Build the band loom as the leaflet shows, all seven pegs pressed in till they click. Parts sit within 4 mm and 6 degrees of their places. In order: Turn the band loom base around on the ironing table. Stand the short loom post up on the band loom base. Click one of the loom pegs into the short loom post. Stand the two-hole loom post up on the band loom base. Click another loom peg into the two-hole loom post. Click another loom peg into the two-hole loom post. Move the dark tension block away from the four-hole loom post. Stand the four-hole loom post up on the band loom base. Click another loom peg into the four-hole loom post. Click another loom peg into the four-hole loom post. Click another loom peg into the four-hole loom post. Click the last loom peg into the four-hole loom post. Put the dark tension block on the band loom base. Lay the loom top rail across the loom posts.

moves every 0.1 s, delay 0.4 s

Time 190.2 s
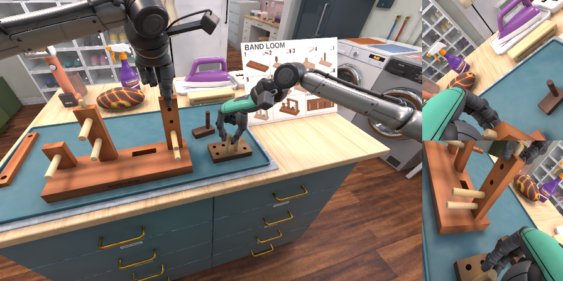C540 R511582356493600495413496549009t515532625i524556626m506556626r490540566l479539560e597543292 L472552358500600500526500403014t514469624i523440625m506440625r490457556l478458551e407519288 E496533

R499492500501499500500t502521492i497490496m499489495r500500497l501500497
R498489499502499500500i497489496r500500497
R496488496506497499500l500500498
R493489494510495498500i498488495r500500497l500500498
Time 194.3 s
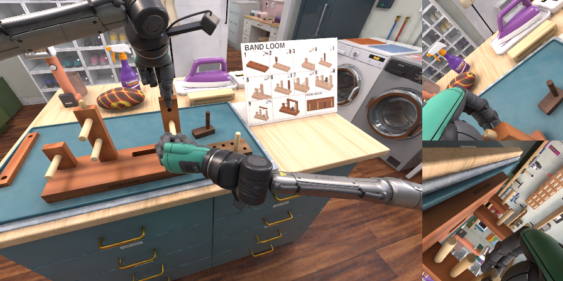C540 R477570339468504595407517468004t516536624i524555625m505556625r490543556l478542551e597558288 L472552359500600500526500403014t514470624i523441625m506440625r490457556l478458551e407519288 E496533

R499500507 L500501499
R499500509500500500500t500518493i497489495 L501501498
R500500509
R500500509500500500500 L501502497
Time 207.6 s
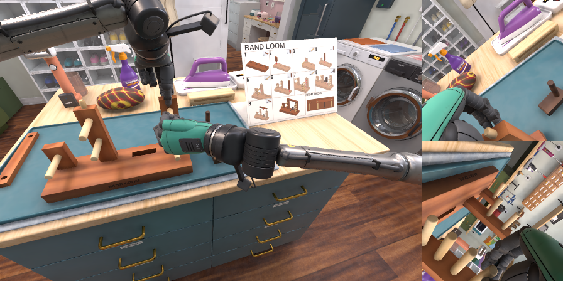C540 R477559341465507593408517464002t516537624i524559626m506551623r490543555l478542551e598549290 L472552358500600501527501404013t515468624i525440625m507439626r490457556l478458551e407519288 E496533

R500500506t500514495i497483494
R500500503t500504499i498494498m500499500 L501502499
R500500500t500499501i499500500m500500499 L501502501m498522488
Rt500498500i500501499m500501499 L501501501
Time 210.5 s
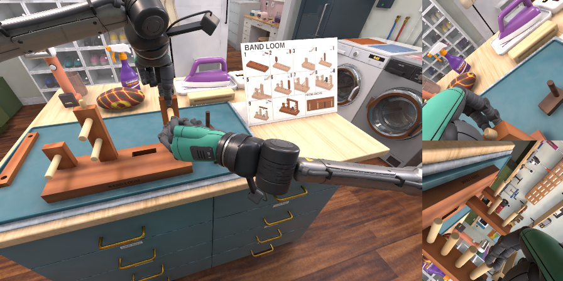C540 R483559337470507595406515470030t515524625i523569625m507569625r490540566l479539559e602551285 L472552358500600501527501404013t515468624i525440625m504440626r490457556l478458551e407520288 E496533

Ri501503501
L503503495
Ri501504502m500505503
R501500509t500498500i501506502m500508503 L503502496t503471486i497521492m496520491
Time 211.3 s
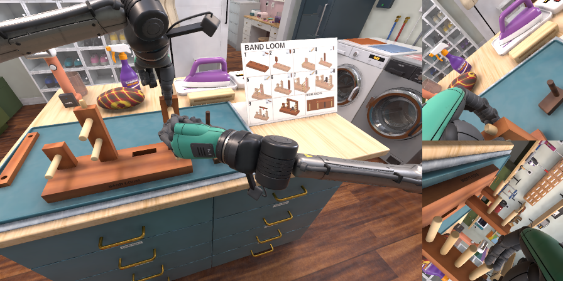C540 R483559339469506595406515468029t515524625i523568625m506568624r490540566l479539559e602550285 L472552358500600502527502404013t517464623i524436627m510436627r490457556l478458551e406520287 E496533

R501500497i499497500m501498499 L500497500t501501500i500497500m501497500
R504499495499501501500i499494500m501493499 L500494500t500505499i500495499m500495499r500501501l500501501
R511499497496503502500 L499488499501501500500t499512500i500492499m499492498r500500503l500500503
R519499500493505503500m500496500 L497483498501502500500i500495499m499494498r500501505l500501504
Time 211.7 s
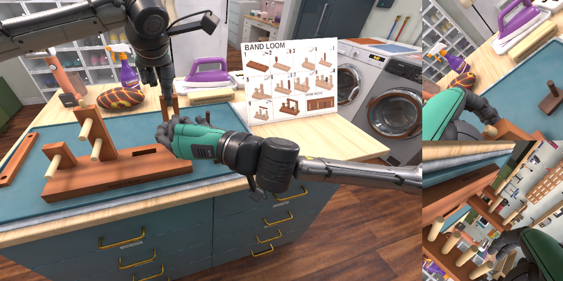C540 R484559338471506595406515470061t515512625i524588625m505589627r490540566l479539559e603551285 L472552359500600500526500403018t516467624i524434627m510435627r490457556l478458551e407520288 E496533

R528499509488507506500m500498500 L493479495503505500500t499507501m497497500r501503505l501503504
R532499517483510508500e516486485 L489477492506510499500m497500500r500502505l501502505e481494486
R528500524480512510500e509487492 L483476489508515499500i500501500r500500503l500500503
R519502528478513511500 L477477486510519499500r500499503l500499503
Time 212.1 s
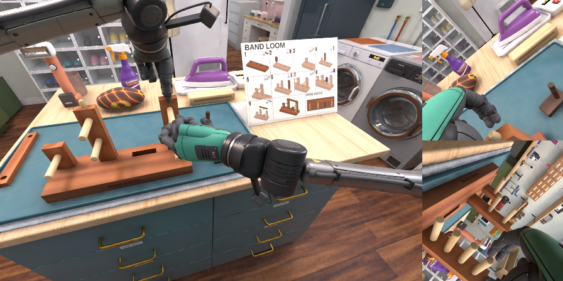C540 R487559337474509596405512473057t515511625i524583625m506584625r490540566l479539559e604551283 L472549358500600501525501403031t516475624i524428626m509428626r490457558l478459553e407519287 E496533

R508506530477514511500 L474479484512521498500m500501500r500500502l501500502
R499506530477514511500 L473479484512522498500l501500501
R493508529477514511500 L473479483512523498500r500501501l501501501
R491509528477513511500 L474479483512523498500
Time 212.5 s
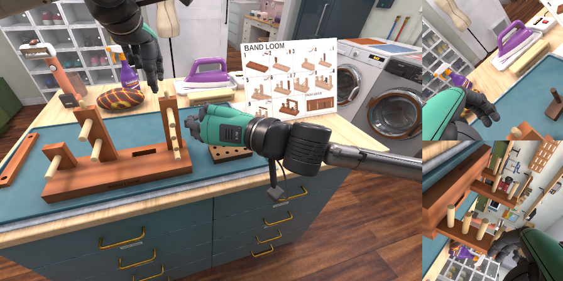C540 R500560345486532594401494487056t515511625i524583625m506582625r490540566l479539559e610547278 L466539355502599511508510401037t515479624i524427625m506427625r490459563l478460558e399517282 E496533

R492508527477513511500 L476481485511520498500r500500501
R495507528477514511500 L479484488510517498500
R498507529478514511500 L485488491507513498500
R500507529478514511500 L490492494504509499500
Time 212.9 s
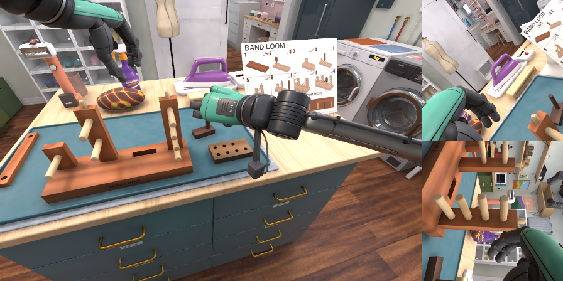C540 R500565358496562579404477513056t515511625i524583625m506582625r490540566l479539559e604547285 L455530348511596527475529408036t515479624i524428625m507428625r490460565l479461559e383522265 E496533

R501507530477514511500e479496514 L495496497502505500500
R500508530477513512500 L498499499501502500500
R498511528478513512500
R498514526478514511500
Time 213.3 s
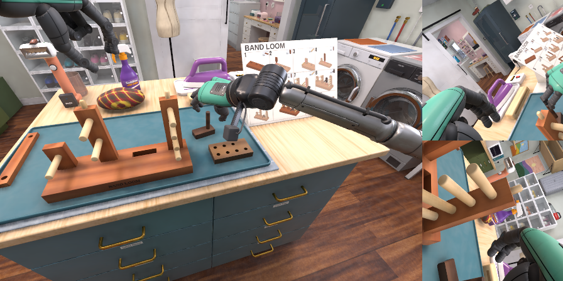C540 R498569369498585553414472542056t515511625i524583625m506582625r490540566l479539559e594547293 L447523344521591536456541420036t515479624i524428625m507428625r490460566l479461560e375527252 E496533

R500518523478514511500
R503521520478514511500
R506523515480513510500
R508522511483511508500 L501499500
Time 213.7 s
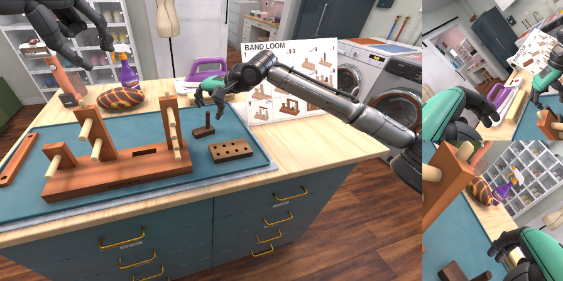C540 R497574381490597521430478567056t515511625i524583625m506582625r490540566l479539559e583547299 L446522343522590537454543422036t515479624i524428625m507428625r490460566l479461560e374527250 E496533

R507517507488508506500
R505511504492505504500
R504505502496503502500
hold
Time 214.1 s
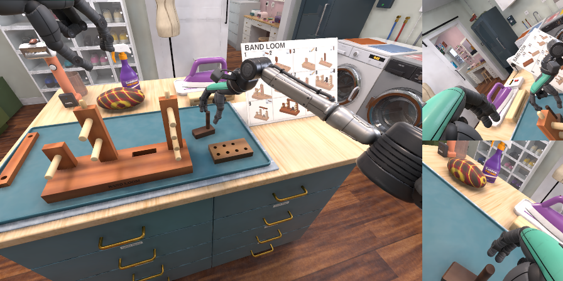C540 R498583387476597493448493585056t515511625i524583625m506582625r490540566l479539559e572549303 L446522343522590537454543422036t515479624i524428625m507428625r490460566l479461560e374527250 E496533

R500500500500500500500
hold
hold
hold
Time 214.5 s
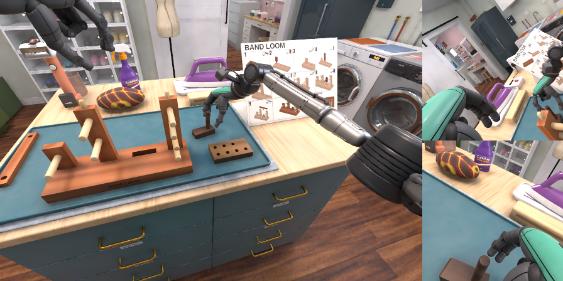C540 R500587389470594484454500589056t515511625i524583625m506582625r490540566l479539559e569550303 L446522343522590537454543422036t515479624i524428625m507428625r490460566l479461560e374527250 E496533

R499503499t500504500i500495500m500495500
R498507498500500499500
R496512497t500504500i500495500m500495500
R495515497t500504500i500495500m500495500
R495516498t500504500i500495500m500495500
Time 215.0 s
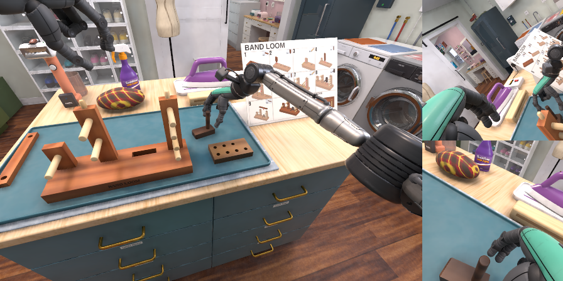C540 R500588389470594484454500589056t515511625i524582625m506582625r490540566l479539559e569550303 L446522343522590537454543422036t515479624i524428625m507428625r490460566l479461560e374527250 E496533

R496514498t500504500i500495500m500495500
R498509498t500505500i500495500m500495500
R499504498t500505500i500495500m500495500
Rt499505500i500495500m500495500
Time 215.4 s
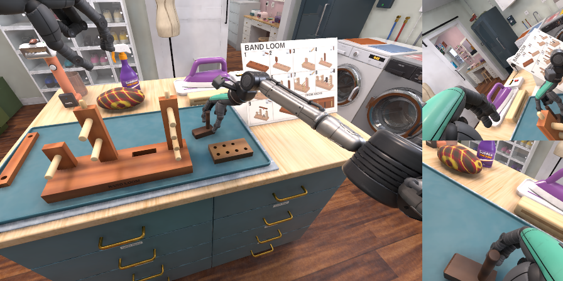C540 R498593388471594484454500589045t515516625i523576625m506575625r490540566l479539559e568553303 L446522343522590537454543422036t515479624i524428625m507428625r490460566l479461560e374527250 E496533

R500500500t499505500i500495500m500494500
Rt500501500i500495500m500497500
R500500500t501510498i500497499m500496498
Rt502521494i499493497m500492496r500500497l500501498
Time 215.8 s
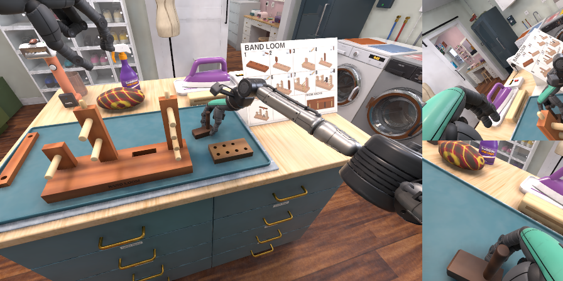C540 R497597387471594484454500589033t516521625i524570625m506569626r490540566l479539559e568555302 L446522343522590537454543422036t515479624i524428625m507428625r490460566l479461560e374527250 E496533

Rt502529491i498489496m500489495l501500497 L499500500
R500498500t502526492 L495503500499501500500
R500495500t502526492i499487497m499487495r500500497l501501498 L490506500499503501500
R498489499501500499500t502525492l500500498e503492502 L481512501498504502500
R496483498502499499500r500500497l500500498 L473518502497506503500
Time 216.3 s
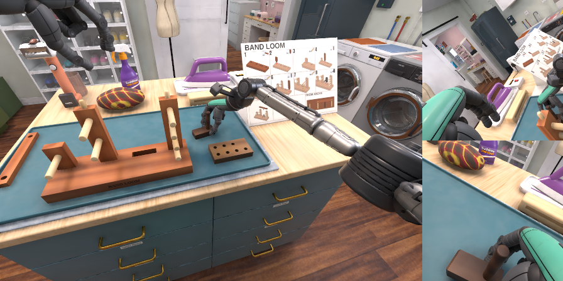C540 R497597387471594484454500589029t516524624i524568625m506567625r490540564l479539558e568555302 L446522343522590537454543422036t515479624i524428625m507428625r490460566l479461560e374527250 E496533

R491474495505496498500r500500497l500500498 L464524502495508504500
R485467492509493496500 L458528503494509505500
R479462489514490493500i498487496r500501497l500501498 L456530503494510505500
R475459487518487492500 L456531503495510505500e499502498
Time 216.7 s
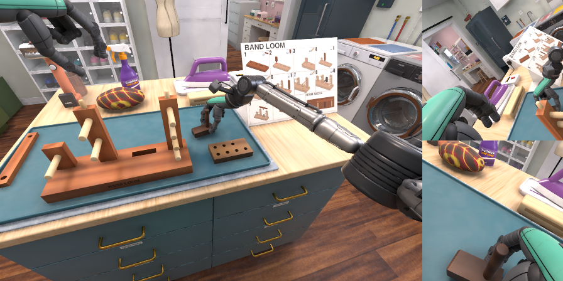C540 R496594387471595485454500589028t515524624i524568625m506567625r491540561l479539555e568553303 L440526344522592533449540424036t515479624i524428625m507428625r490460566l479461560e373528248 E496533

R473456487520486492500 L458533502495510505500
R473456487521485491500r499501499l500501499 L461533501495509505500
R472457486521485491500 L466533501496507504500
R470457484521485492500e494479503 L472529500497506504500
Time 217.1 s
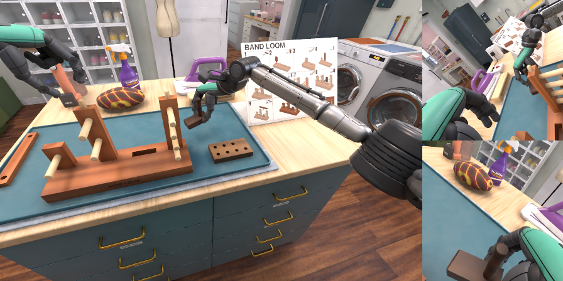C540 R489580384480598498443490581028t515524624i524568625m506567625r491540558l479540553e569548303 L422539345519596522436530429036t515479624i524428625m507428625r490460566l479461560e372531244 E496533

R466459480520486492500r500501499l500501499 L481522499497504503500
R465463475519487492500 L488515499498503502500
R463471471519487492500 L494508499
R464480469519486492500 L498503500
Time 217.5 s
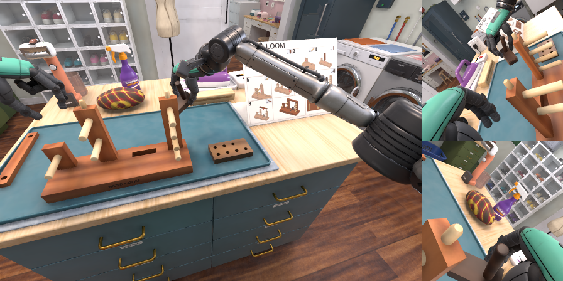C540 R478561379490596526424476560028t515524624i524568625m506567625r490541557l478541552e568541305 L405554345516598514426521436036t515479624i524428625m507428625r490460566l479461560e372533244 E496533

R468494467520486492500
R473507468521486492500
R482524472521485491500
R490536477521485491500e510514499
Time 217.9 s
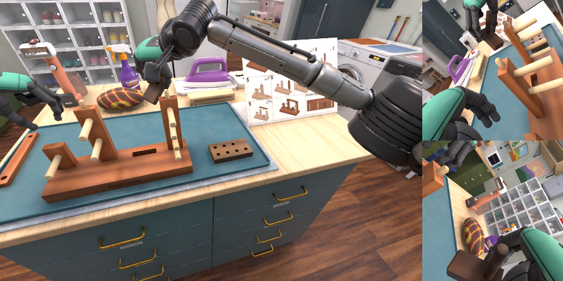C540 R462546369494585552411472535028t515524624i524568625m506567625r490542556l478542551e563533306 L401560345514598511423518438036t515479624i524428625m507428625r490460566l479461560e372534245 E496533

R497545482521485491500
R500548486521485491500
R501545489519486492500
R501538491516488493500
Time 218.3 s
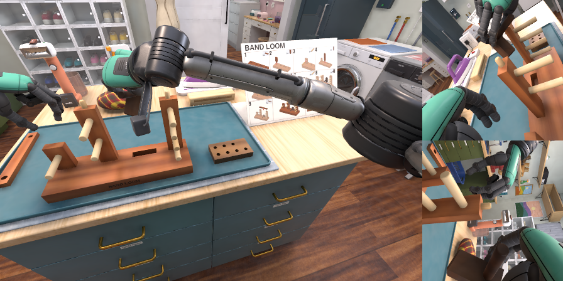C540 R452551357490566575403478506028t515524624i524568625m506567625r490542556l478542551e562534306 L401560345514598511423518438036t515479624i524428625m507428625r490460566l479461560e373534245 E496533

R500527494512492495500
R499517496508495497500
R499508498504497498500
R500503499
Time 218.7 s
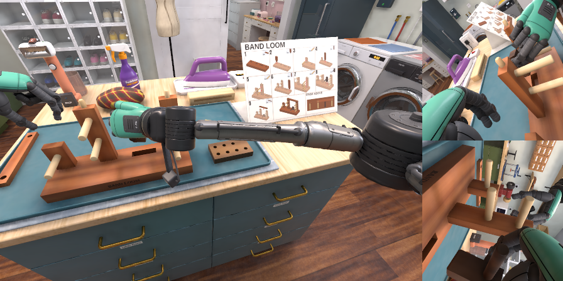C540 R451570351479543588402493480028t515524624i524568625m506567625r490542556l478542551e567544305 L401559345514598511423518438036t515479624i524428625m507428625r490460566l479461560e372534245 E496533

hold
R500500500500500500500
hold
hold
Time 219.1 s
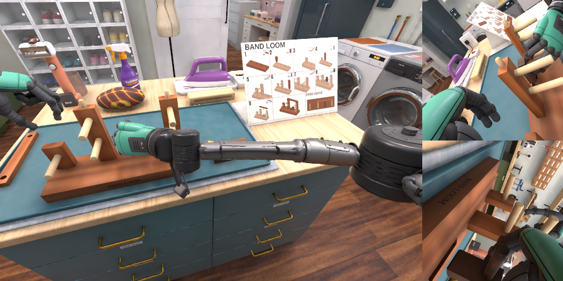C540 R450576350474535590404500473028t515524624i524568625m506567625r490542556l478542551e569550303 L401559345514598511423518438036t515479624i524428625m507428625r490460566l479461560e372534245 E496533

hold
R500501500501499499500
R500504500501498498500
R500505500
R500505500
R500505500
R500505500
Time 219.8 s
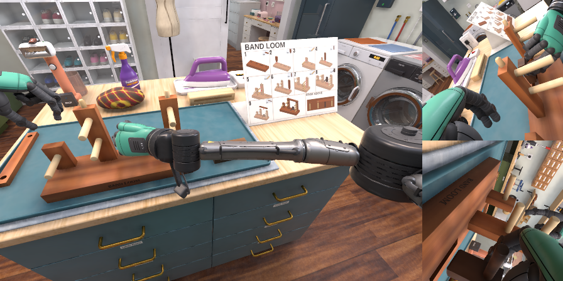C540 R450576350474534590404501472028t515524624i524568625m506567625r490542556l478542551e569550303 L401559345514598511423518438036t515479624i524428625m507428625r490460566l479461560e372534245 E496533

R500505500
R500505500
R500505500
R500504499
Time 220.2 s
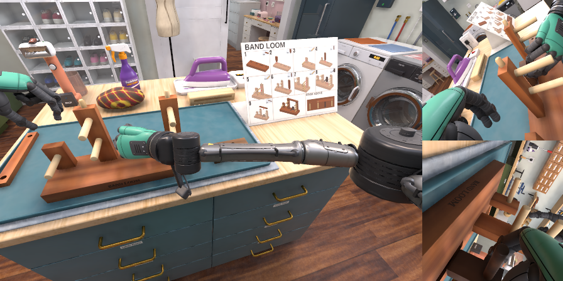C540 R450579350473534590404502471028t515524624i524568625m506567625r490542556l478542551e568550303 L401559345514598511423518438036t515479624i524428625m507428625r490460566l479461560e372534245 E496533

R500504499
R500505500
R500505500
R500504500
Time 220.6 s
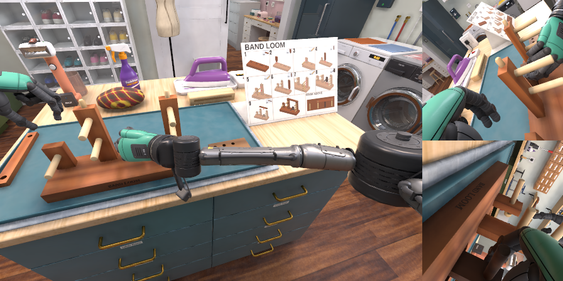C540 R450581350473534590404502471028t515524624i524568625m506567625r490542556l478542551e568552303 L401559345514598511423518438036t515479624i524428625m507428625r490460566l479461560e372534245 E496533

R500504500
R500505500
R501505500
R501505500
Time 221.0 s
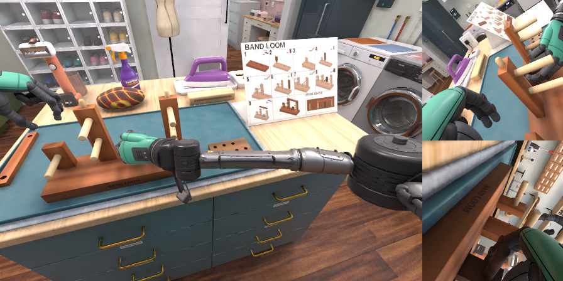C540 R450583350473534590404502471028t515524624i524568625m506567625r490542556l478542551e568554302 L401559345514598511423518438036t515479624i524428625m507428625r490460566l479461560e372534245 E496533

hold
R500502500
hold
hold
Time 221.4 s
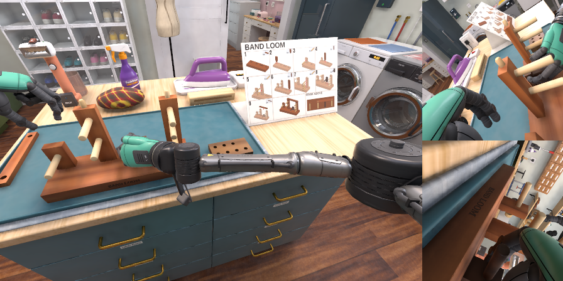C540 R450585350473535590404502471028t515524624i524568625m506567625r490542556l478542551e568555302 L401559345514598511423518438036t515479624i524428625m507428625r490460566l479461560e372534245 E496533

E505500
E524500
E554499
E583499
E596498
E586498
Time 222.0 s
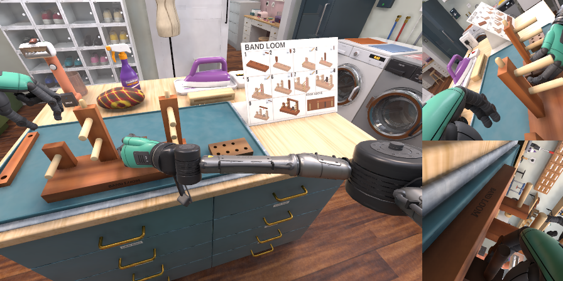C540 R450586350474534590404502471028t515524624i524567625m506567625r490542556l478542551e568556302 L401559345514598511423518438036t515479624i524428625m507428625r490460566l479461560e372534246 E496533

E558499
hold
Rt504526492i498487496r500501500
hold
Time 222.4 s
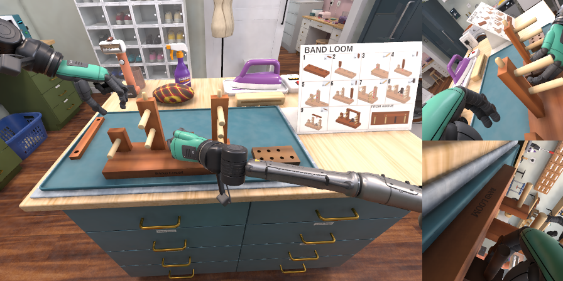C540 R486586359500534594400502500028t515524624i524567625m506567625r490542556l478542551e585556279 L437559368516598507409518463036t515479624i524428625m507428625r490460566l479461560e382534281 E513533

hold
hold
hold
R500501500t503521494i499489497m500490496 Lt500502500i500498500m500498500
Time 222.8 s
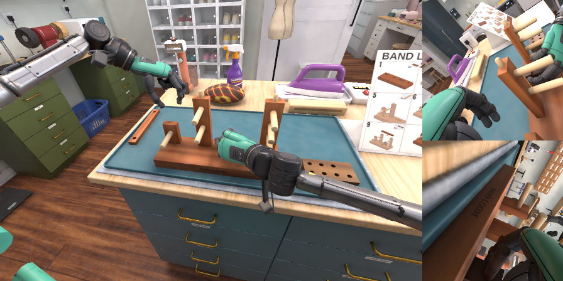C539 R511586358519534592402502519028t515524624i523567625m506567625r490542556l478542551e593556261 L466560377517598503403518482036t515479624i524428625m507428625r490460566l479461560e394535303 E524533

Rt501508499i500496499m500496499 Lt500507500i500493500m500493500
Rt500499500i500501500m500501500
R500500500t500499500 Lt500505500
R500499497t500499500i500502500m500502500 L499501502500497500500
R499498494t500498500i500502500m500502500 L498502504499493500500
R498495488t500496500i500505500m500506500r500500501l500500501e504495498 L497503507499488500500
R497492482t500492500i500510500m500510500r500499502l500498504 L496504511499483500500
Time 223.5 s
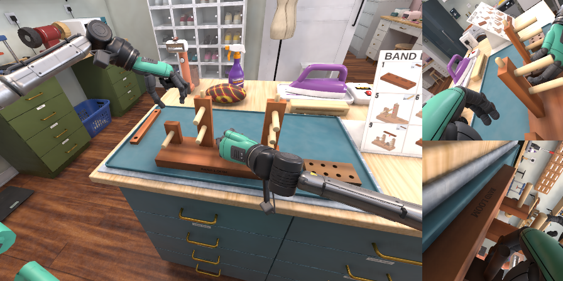C539 R512586358519534592402502520030t515523625i523568625m506568625r490543556l478542551e593556260 L466560377517598503403518482046t515484624i524423626m507422626r490460566l479461560e394535303 E525533

R498488475499501502500t500494500i500508500r500498506l500499503 L494506514498478500500
R500483471497503505500m500505500r500499504l501498505 L494507516498474500500
R506475470495506508500l500500503 L493507516498472500500
R512469471494508512500r500498503l500500503 L492508515498472500500
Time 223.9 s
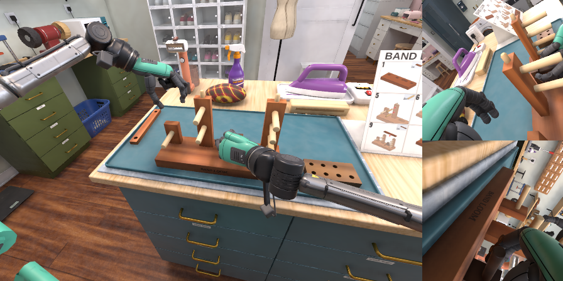C539 R511585355519534592402502520036t515520625i523571625m506571625r490543556l478542551e594555259 L465561379517598504406517472050t515486624i524421625m507421625r490460566l479461560e393535302 E525533

R520464474493510515500r500498504l500500502 L491508514498472500500
R528460478491512516500i501500500 L490508513498472500500
R535459485491512517500l501500501e521480477 L490508511498472500500
R541463491491512518500r500501501l501500501e521480473 L489509510498472500500
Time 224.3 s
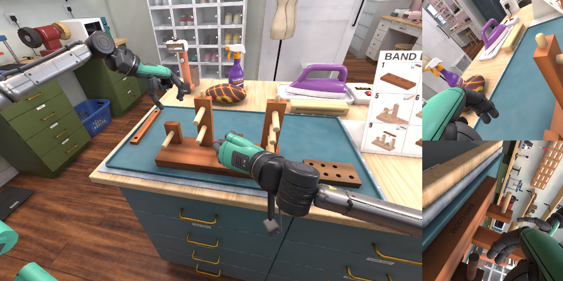C539 R512578344521540589403496524049t515514625i523579625m506579625r490541561l478540556e599554255 L462564386515599506423516439050t515486624i524421625m507421625r490460566l479461560e391535300 E525533

R547470495491513519500r500501501e520484469 L487509510498472501500
R552479498490513519500 L486510508497471501500
R557487501490513519500l500499501 L486510507497471500500
R560494502490513520500 L485510507498472500500e507498508
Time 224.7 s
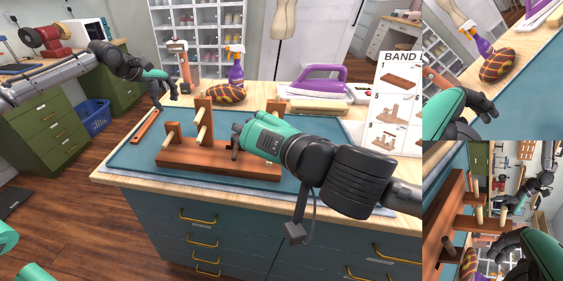C539 R523562334523555580412478541050t515514625i524579625m506579625r490539565l478540558e608548246 L458568392512599508455513412050t515486624i524421625m507421625r490460566l479461560e391535299 E525533

R561499501490514520500 L485510507498472500500
R561501501490514520500 L485509507498472500500
R560501501490513519500 L484511507497472501500
R558500501490513518500 L484510508497472501500
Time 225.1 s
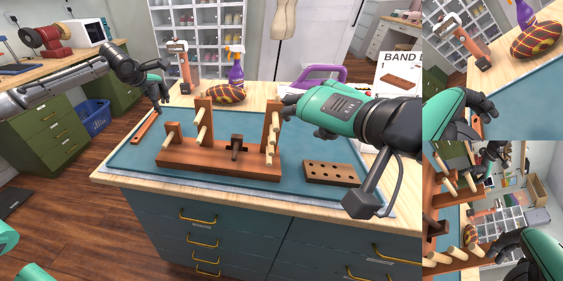C539 R546553332519572567431462561050t515514625i524579625m506579625r490540566l479540559e616543231 L452572396508599508496509400050t515486624i524421625m507421625r490460566l479461560e392536301 E525533

R552499501492512517500 L485510508497472500500
R544499501493510514500 L486510508497472500500
R532498500495507510500e501495494 L486510507498472501500
R520499500497504506500 L485510508498472501500e524500516
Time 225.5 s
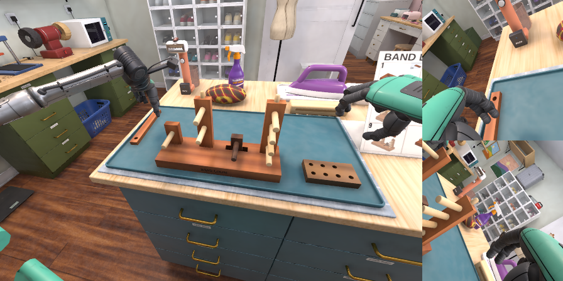C539 R572554332507585552458456579050t515514625i524579625m506579625r490540566l479539559e620541217 L445577399504600508537505407050t515486624i524421625m507421625r490460566l479461560e397536306 E525533

R511500500498502503500 L485510508497472500500
L485509508498473500500
R501501500 L486510506498475501500
L488507505498478501500
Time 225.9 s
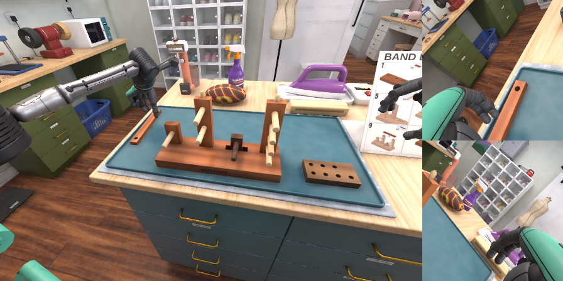C539 R591553332495591542480458588050t515514625i524579625m506579625r490540566l479539559e621539212 L438581403502600505572502431050t515486624i524421625m507421625r490460566l479461560e405537312 E525533

L492505504498484500500
L495504503499490500500
L497502501500495500500
L498500500
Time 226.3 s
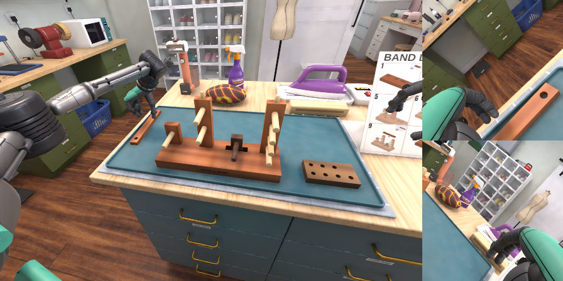C539 R594554332493591540483459590050t515514625i524579625m506579625r490540566l479539559e621539211 L432586406500600501594500466050t515486624i524421625m507421625r490460566l479461560e417538319 E525533

hold
hold
hold
L503506500500499501500
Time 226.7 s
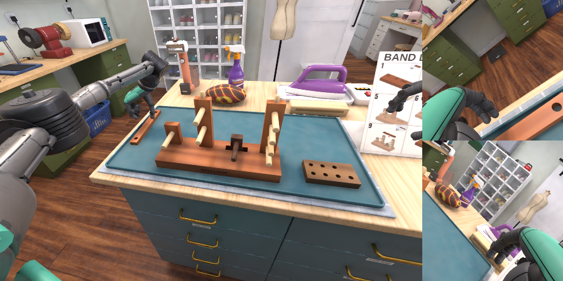C539 R594554332493591541483459590050t515514625i524579625m506579625r490540566l479539559e621539211 L429588407500600499599499483050t515486624i524421625m507421625r490460566l479461560e425539322 E525533

L506512499
L507515499
L505514499501500500500
L502510500
